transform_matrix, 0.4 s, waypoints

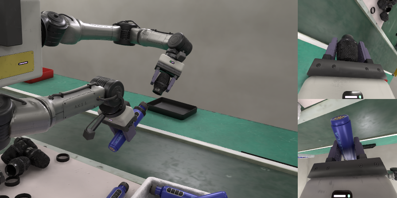R 471 87 135, 6 50 -86, -99 12 0, 36. L 436 382 210, -8 -63 -77, -87 -34 36, 52. Camera 985 -750 581, -44 84 -32, 87 48 7
right matrix: -0.103 -0.993 0.063 0.471 -0.859 0.121 0.498 0.087 -0.502 -0.003 -0.865 0.135; gripper: 0.036
left matrix: 0.494 -0.866 -0.075 0.436 -0.696 -0.342 -0.632 0.382 0.522 0.364 -0.771 0.210; gripper: 0.052

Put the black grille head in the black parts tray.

right matrix: -0.103 -0.993 0.064 0.471 -0.859 0.121 0.498 0.086 -0.502 -0.004 -0.865 0.135; gripper: 0.000
left matrix: 0.475 -0.879 -0.033 0.382 -0.848 -0.448 -0.284 0.526 0.235 0.163 -0.958 0.175; gripper: 0.045
